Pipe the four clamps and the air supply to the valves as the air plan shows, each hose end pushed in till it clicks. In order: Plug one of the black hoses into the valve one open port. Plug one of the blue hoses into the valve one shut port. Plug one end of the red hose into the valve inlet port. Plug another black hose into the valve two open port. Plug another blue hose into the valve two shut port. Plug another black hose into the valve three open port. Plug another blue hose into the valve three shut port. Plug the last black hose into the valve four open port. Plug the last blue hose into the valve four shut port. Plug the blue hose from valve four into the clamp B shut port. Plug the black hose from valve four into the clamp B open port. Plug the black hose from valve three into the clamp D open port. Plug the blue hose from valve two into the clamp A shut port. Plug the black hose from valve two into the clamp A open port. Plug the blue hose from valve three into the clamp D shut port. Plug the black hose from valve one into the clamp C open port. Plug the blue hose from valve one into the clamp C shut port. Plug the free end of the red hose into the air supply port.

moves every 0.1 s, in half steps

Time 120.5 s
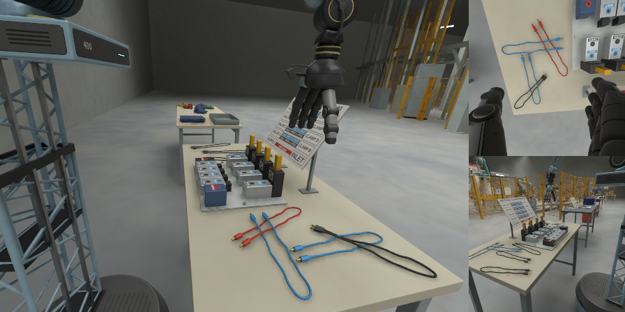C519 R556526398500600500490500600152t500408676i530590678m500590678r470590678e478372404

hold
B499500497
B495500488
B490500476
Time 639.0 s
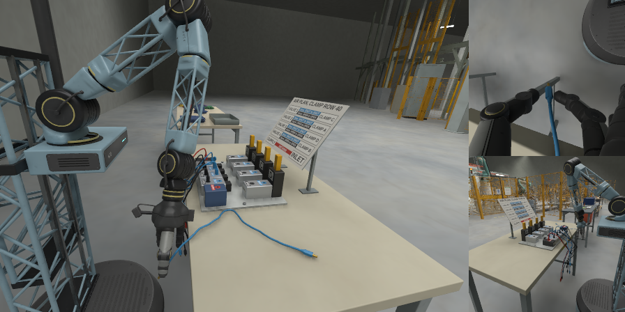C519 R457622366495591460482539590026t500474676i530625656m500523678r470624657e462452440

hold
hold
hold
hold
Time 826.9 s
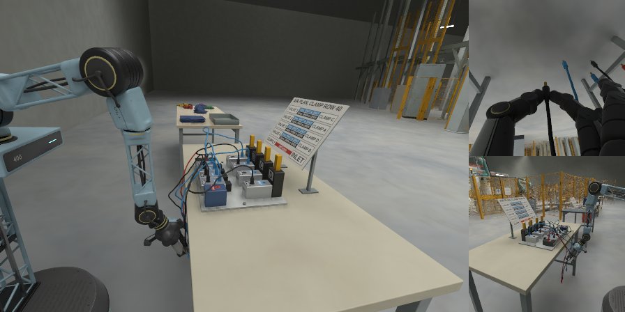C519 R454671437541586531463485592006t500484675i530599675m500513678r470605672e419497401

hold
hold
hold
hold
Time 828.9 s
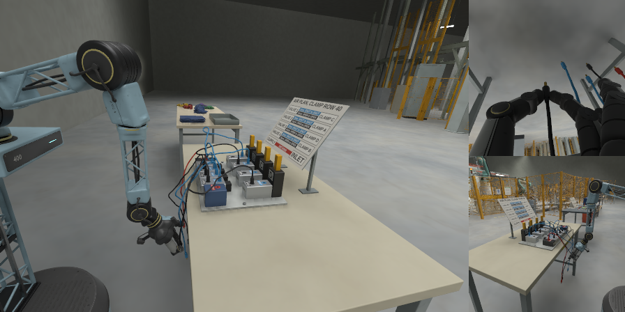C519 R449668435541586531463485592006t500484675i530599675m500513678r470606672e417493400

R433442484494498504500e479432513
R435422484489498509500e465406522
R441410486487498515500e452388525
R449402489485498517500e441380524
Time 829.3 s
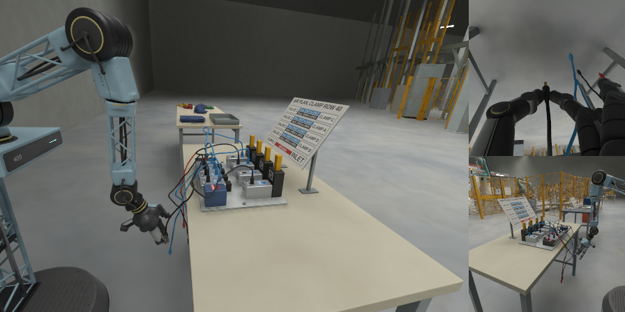C519 R433652432536590525463489592006t500484675i530599675m500513678r470606672e410474404

R457402491483498517500
R468402496485498517500
R476400504487498515500
R485396509487498511500
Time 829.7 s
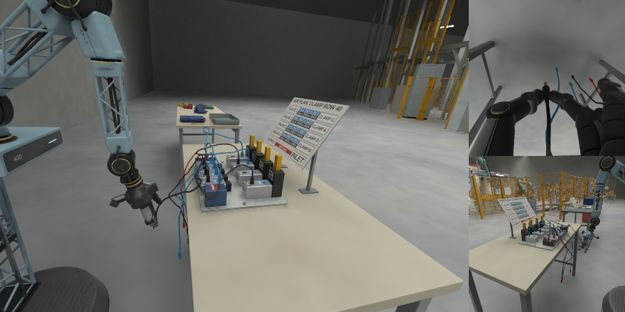C519 R425630430525595516463494593006t500484675i530599675m500513678r470606672e395450411

R495392518488500505500
R506388528490500499500
R512386533492500497500
R518382537494500494500
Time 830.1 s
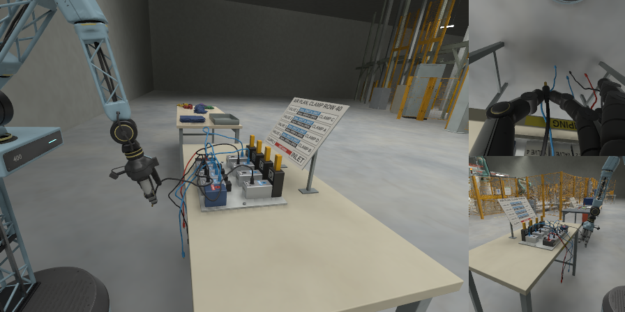C519 R425610435525596510463500593006t500484675i530599675m500513678r470606672e374430420

R523378539494500494500
R523376539496500494500
R521376539496498494500
R521376539498498496500e400454499
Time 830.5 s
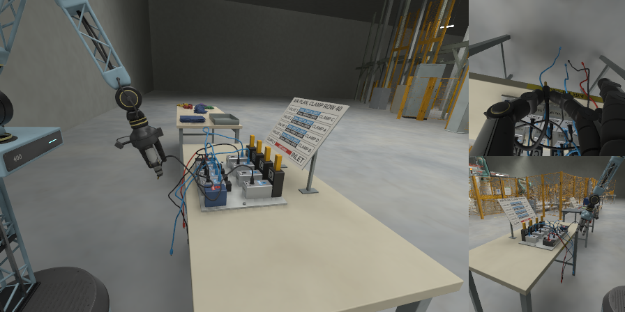C519 R430580444530595506462506592006t500484675i530599675m500513678r470606672e351416423

R523376541500498496500
R523378541500498496500
R520388535500498496500
R518402531502496498500
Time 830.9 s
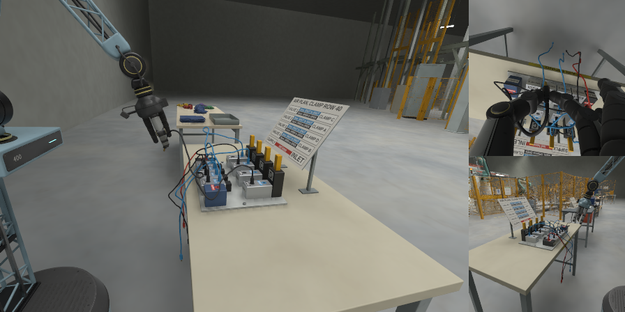C519 R434554452533594506461508592006t500484675i530599675m500513678r470606672e332409421

R513428521
R511452513504498500500
R507476508
hold
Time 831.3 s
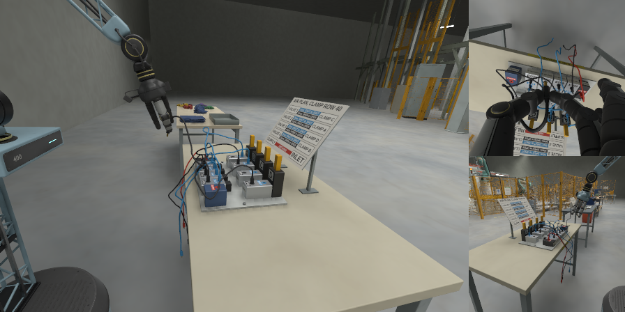C519 R436543455533594508460506591006t500484675i530599675m500513678r470606672e326407420

hold
hold
hold
hold
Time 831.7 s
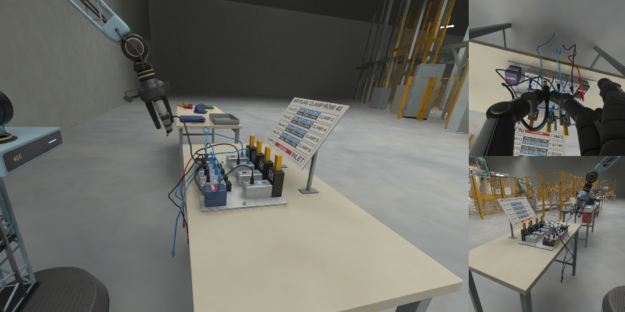C519 R436543455533594509460506591006t500484675i530599675m500513678r470606672e326407420

hold
hold
hold
hold
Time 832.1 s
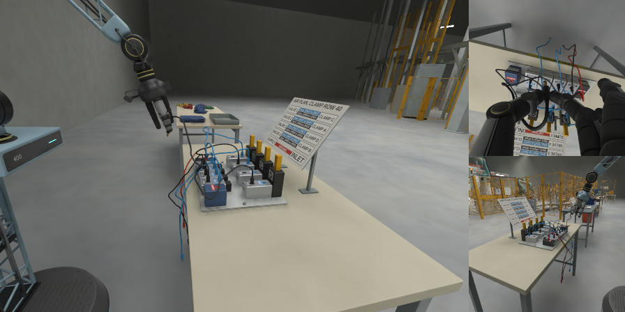C519 R436543455533594509460506591006t500484675i530599675m500513678r470606672e326407420

hold
hold
hold
hold
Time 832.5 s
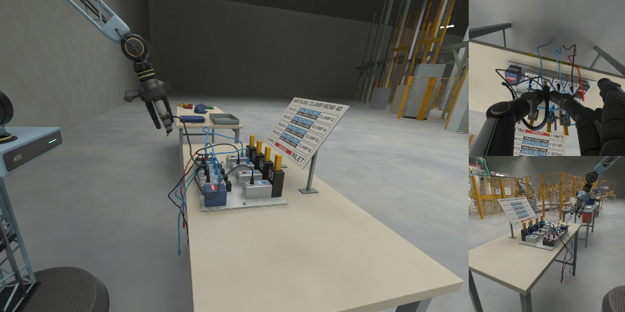C519 R436543455533594509460506591006t500484675i530599675m500513678r470606672e326407420

hold
hold
hold
hold
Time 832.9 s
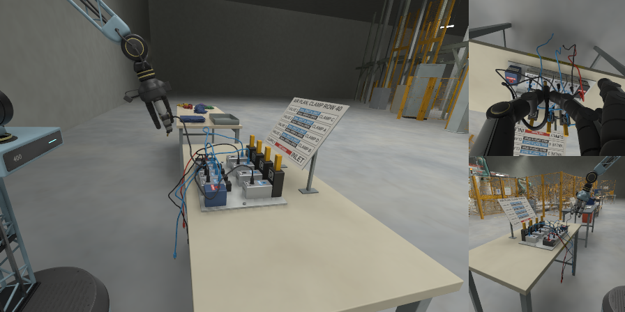C519 R436543455533594509460506591006t500484675i530599675m500513678r470606672e326407420

hold
hold
hold
hold
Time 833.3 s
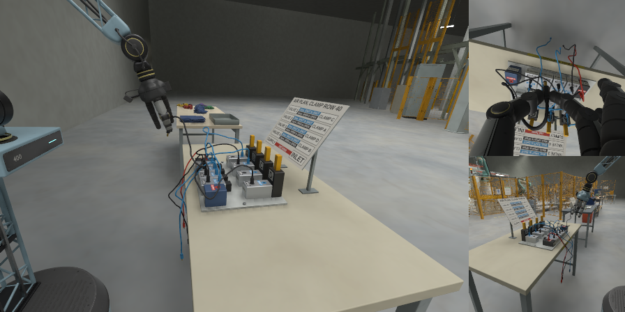C519 R436543455533594509460506591006t500484675i530599675m500513678r470606672e326407420

hold
hold
hold
hold
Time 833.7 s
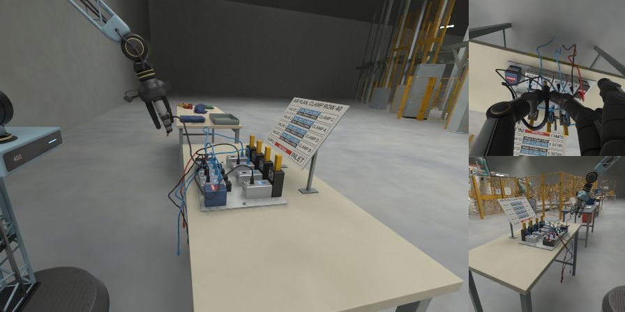C519 R436543455533594509460506591006t500484675i530599675m500513678r470606672e326407420

hold
hold
hold
hold
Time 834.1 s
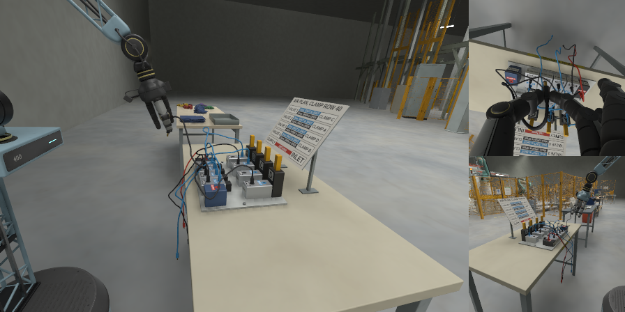C519 R436543455533594509460506591006t500484675i530599675m500513678r470606672e326407420

hold
hold
hold
hold
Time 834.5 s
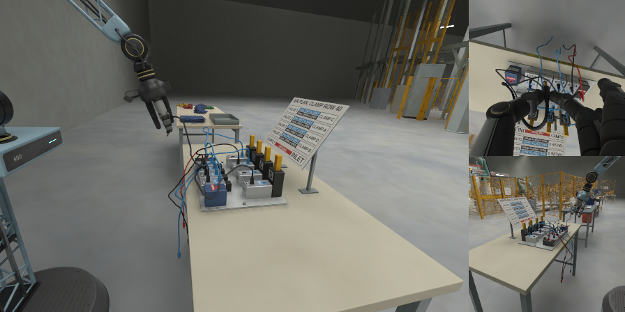C519 R436543455533594509460506591006t500484675i530599675m500513678r470606672e326407420

hold
hold
hold
hold
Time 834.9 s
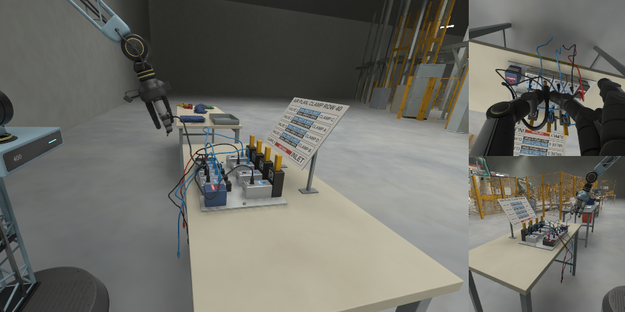C519 R436543455533594509460506591006t500484675i530599675m500513678r470606672e326407420

R509496511
R520494529502498498500
R535492552506498498500
R549488569508496497500
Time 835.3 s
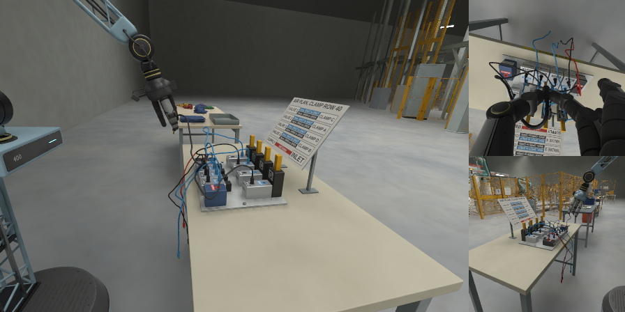C519 R440542461534594511459504591006t500484675i530599675m500513678r470606672e330408421

R562484588508496495500
R571482602510496495500
R573482607512494495500
R575482607512494493500
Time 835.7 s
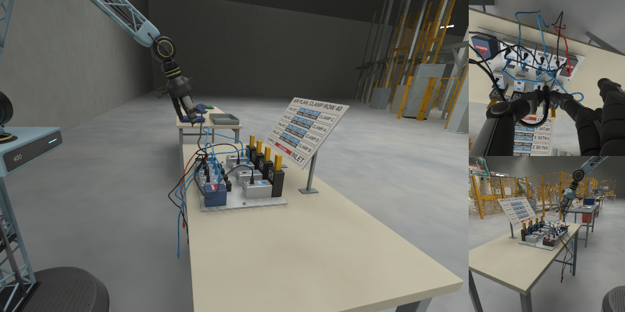C519 R455538482535592518456499590006t500484675i530599675m500513678r470606672e343413426

R577484605512494493500
R577490605512494493500
R581502599512496493500
R582512597512496493500
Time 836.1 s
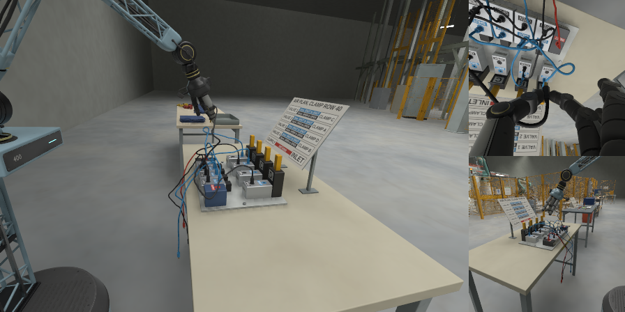C519 R474536507538589527453494588006t500484675i530599675m500513678r470606672e359421433

R584526589512494493500
R581540579510494493500
R570554558508496493500
R557566540508498493500
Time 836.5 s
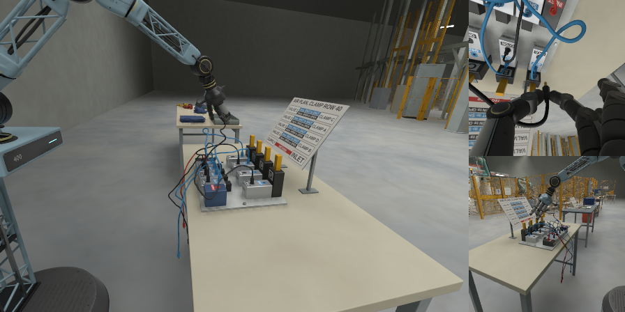C519 R490546523539586533449490586006t500484675i530599675m500513678r470606672e376434440

R541578519
R532586504
R524588496
R520586495
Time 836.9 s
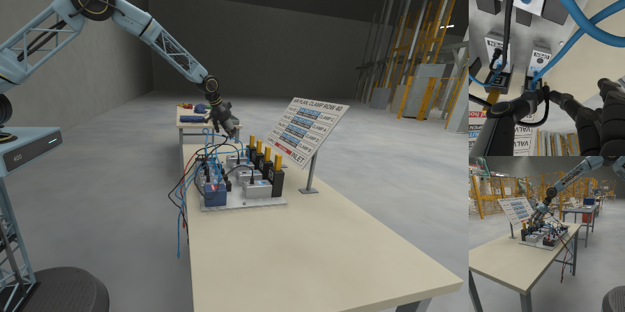C519 R497564525540585534449490586006t500484675i530599675m500513678r470606672e387445444

R516576497
R514562499e527536512
R510548501e519528511
R508536501e514522507
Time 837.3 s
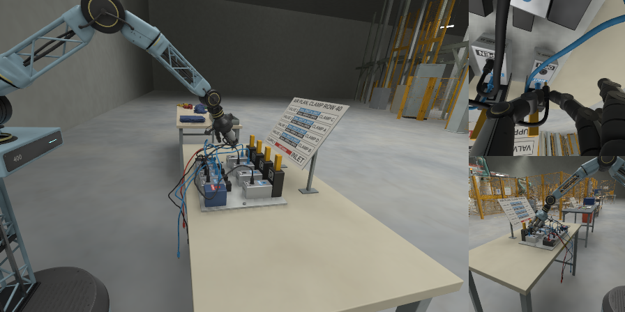C519 R499577525540585534449490585006t500484675i530599675m500513678r470606672e393453446

R506522500e510514503
R504514500e508510501
R502506500e504504500
Re502502500
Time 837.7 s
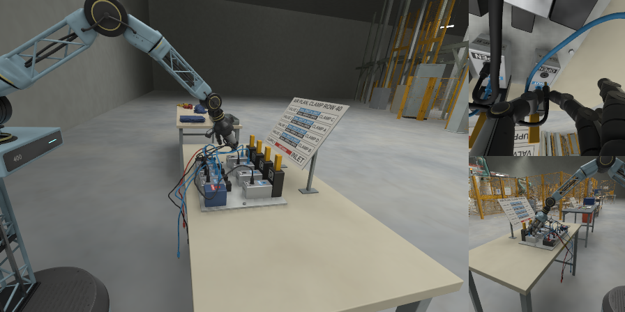C519 R500579525541585534449490586006t500484675i530599675m500513678r470606672e394455447

hold
hold
hold
hold
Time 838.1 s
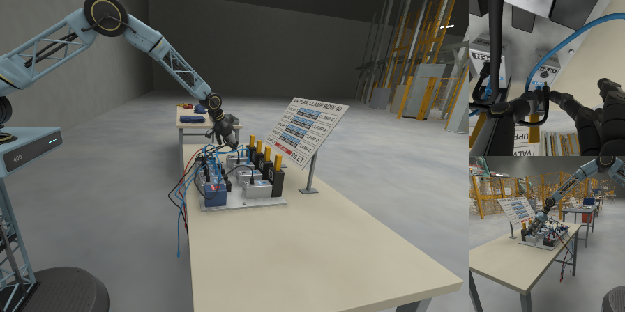C519 R500579525541585534449490586006t500484675i530599675m500513678r470606672e394455447

hold
hold
hold
hold
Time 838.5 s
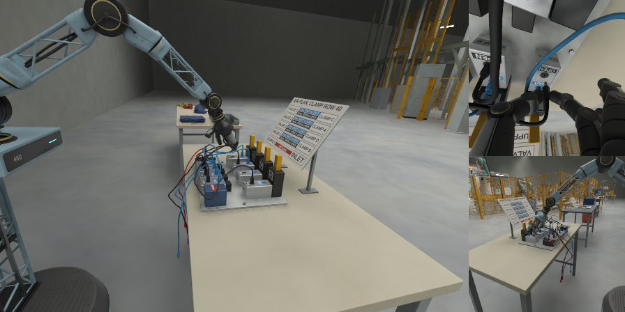C519 R500579525541585534449490586006t500484675i530599675m500513678r470606672e394455447

hold
hold
hold
hold
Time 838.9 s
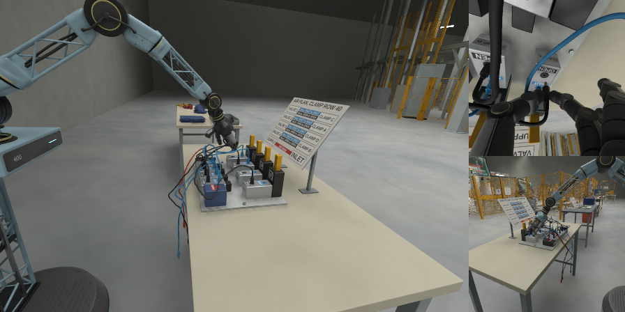C519 R500579525541585534449490586006t500484675i530599675m500513678r470606672e394455447

hold
hold
hold
hold
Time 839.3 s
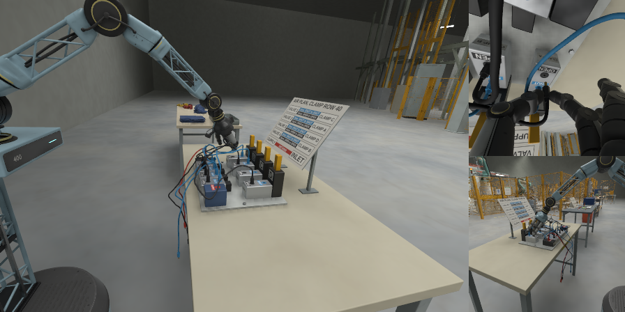C519 R500579525541585534449490586006t500484675i530599675m500513678r470606672e394455447

hold
hold
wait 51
R500502500
R500510498
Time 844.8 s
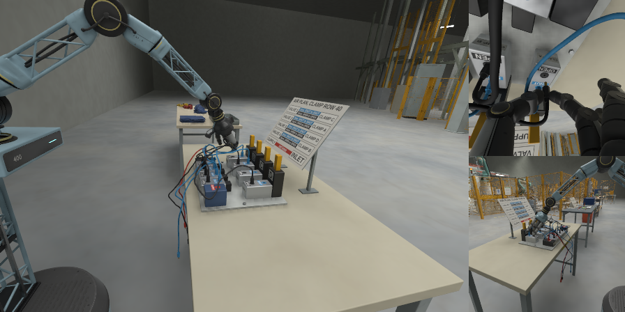C519 R500579525541585534449490586006t500484675i530599675m500513678r470606672e394455447

R498516496
R498520494
R498520496
R502516500
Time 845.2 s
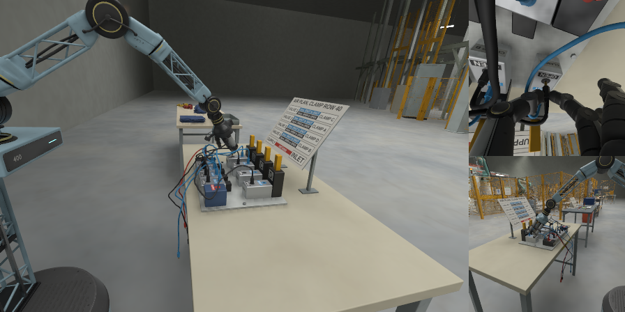C519 R500583524541585534449490586006t500484675i530599675m500513678r470606672e395456447

R504512504
R506508506
R506506506
R506506504
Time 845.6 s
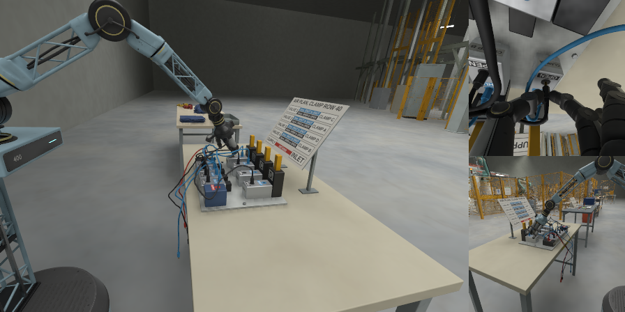C519 R501585525541585534449490586006t500484675i530599675m500513678r470606672e396458448

R504506502
R502506500
R500510500
R498514500
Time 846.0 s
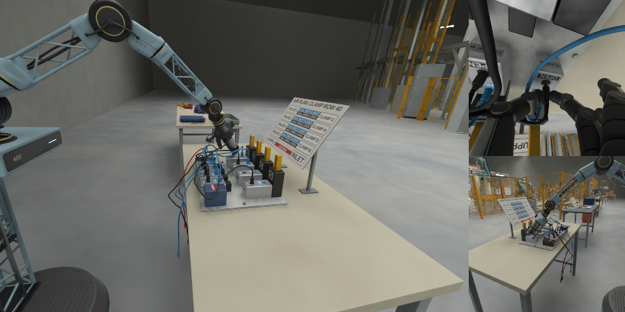C519 R501585525541585534449490586006t500484675i530599675m500513677r470606672e396458448

R498516498
hold
hold
hold
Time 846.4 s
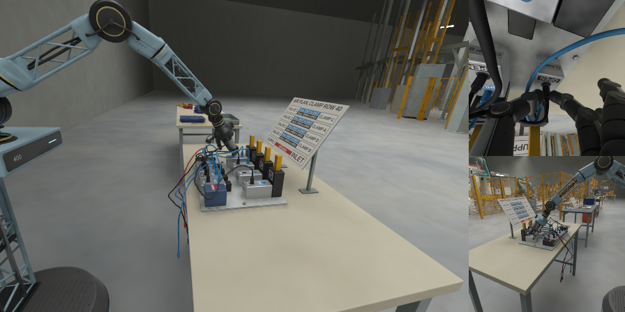C519 R501586525541585534449490586006t500484675i530599675m500513678r470606672e397459448

hold
R502516502
R502524502
R500528502
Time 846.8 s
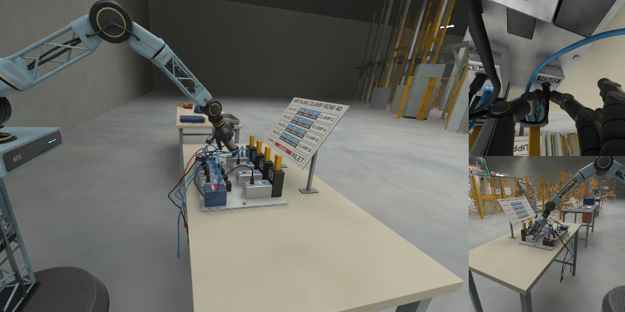C519 R501587525541584534449490586006t500484674i530599675m500513677r470606672e397459448

R500534502
R500536502
R500534502
R500530502
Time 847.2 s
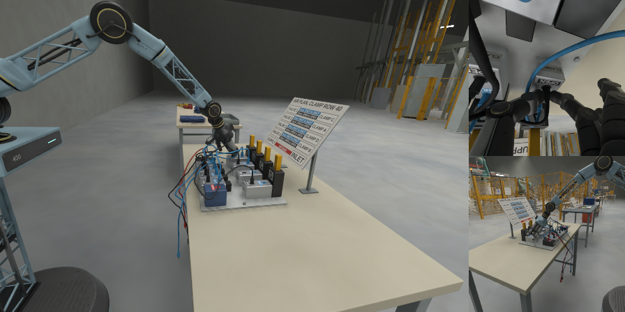C519 R501588525542584534449491586005t500485674i530599675m500513677r470606672e397460449

hold
hold
R500518502
R500508502
R502502502
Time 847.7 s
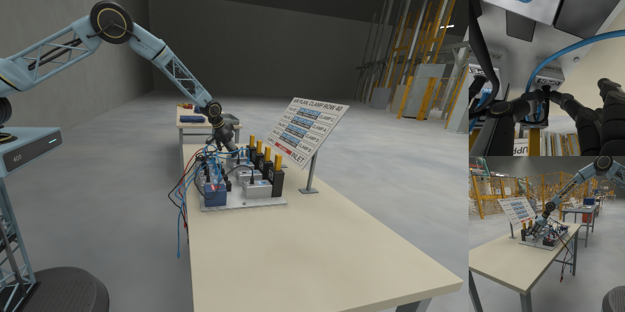C519 R501588525541585534449490586006t500484674i530599675m500513677r470606672e397460449

R502498502
R502498502
hold
R500498502
hold
Rm500454469
Rt500521490i500506496m500465480r500505496
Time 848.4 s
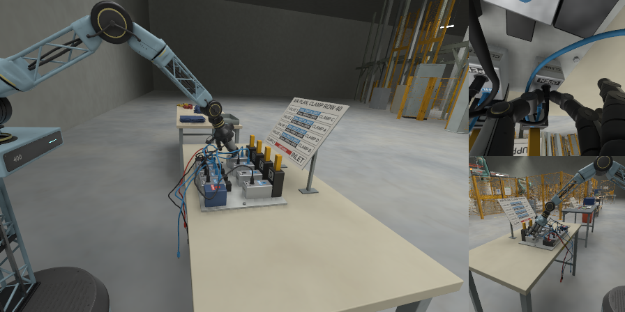C519 R501588525541585534449490586006t500484674i530599675m500513677r470606672e397460448

Rt500504497i500518489m500490494r500513491
Rt500492501i500519488m500508500r500512491
Rt500490501i500514490m500511500r500518486
Rt500491501i500507494m500512501
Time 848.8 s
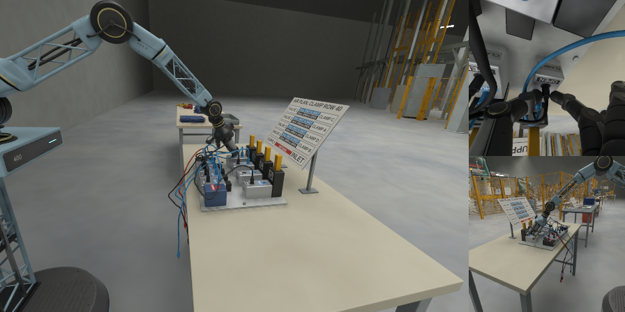C519 R501587525541585534449490586017t500479675i530618663m500518677r470616665e397459449

Rt500492501i500507494m500506501
hold
Rt500496501m500499500
R500502498i500501499r500502498
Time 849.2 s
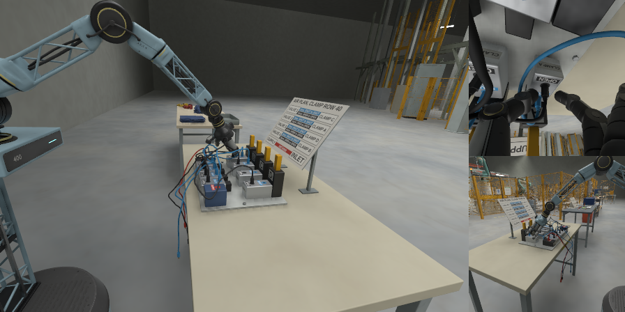C519 R501587525541585534449491586029t500472676i530625657m500524678r470624658e397459449

R500498498
R496486496t500499500
R492472493t500500501
R485450481t500501500i500502498
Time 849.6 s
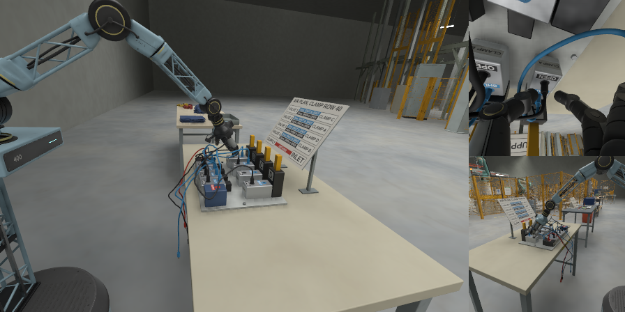C519 R500584525541585534449490586029t500472676i530623659m500524678r470623659e395457448

R478430469
R468414446e457432449
R461406426e448422433
R456410409t500501500e443422420
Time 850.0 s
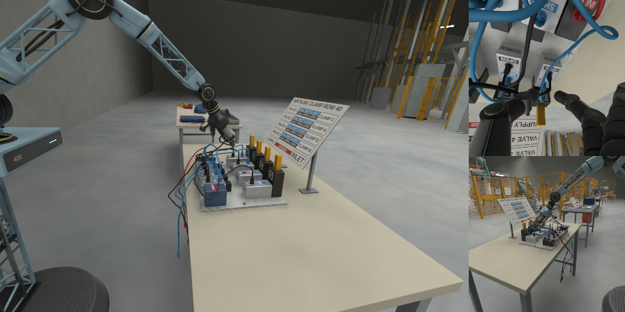C519 R495570516541584534449490586027t500473676i530623659m500524678r470623659e386443437

R451422397e440430414
R451434393e438438414
R453444399e441448420
R463460422e454464439
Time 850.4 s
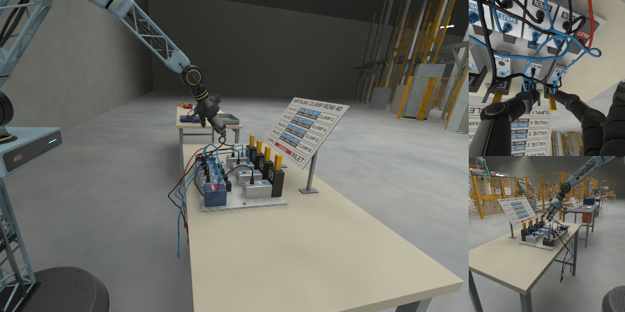C519 R483552492542584534449490586026t500474676i530623659m500524678r470623659e373429420

R477474447e469478460
R488488475e487490481
Re498498494
R500502500500500502500
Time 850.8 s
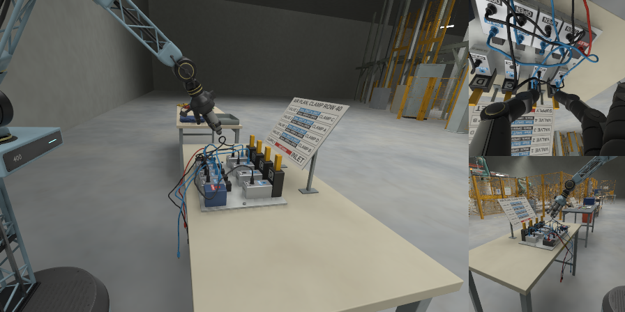C519 R480549486541585534449490585026t500474676i530623659m500524678r470623659e368426414

hold
R498498498
R486496493498500502500
R469494486494502504500
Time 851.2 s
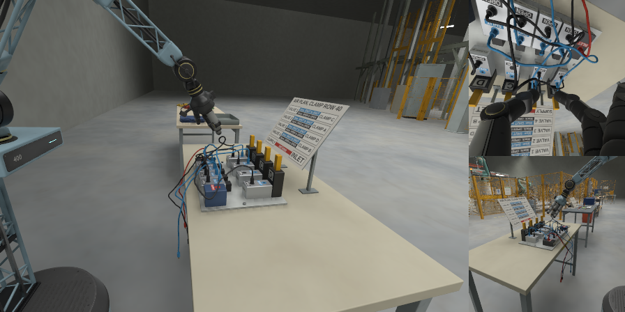C519 R479549485540585534449490585026t500474676i530623659m500524678r470623659e368425414

R442490476490504507500
R420486467487504509500
R399482456485506513500
R384480449483506515500
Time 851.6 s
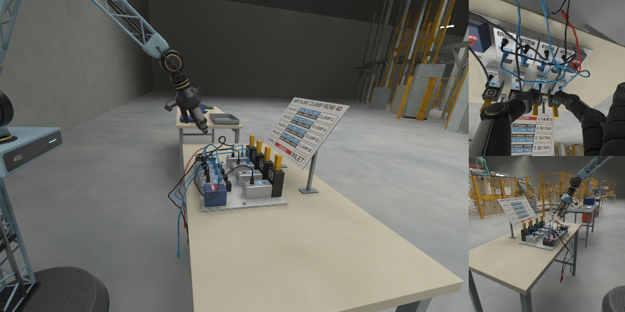C519 R463546478536590526453494588026t500474676i530623659m500524678r470623659e354417417

R378480446483506517500
R378482448483506517500
R384488449483506517500
R391500453485506517500
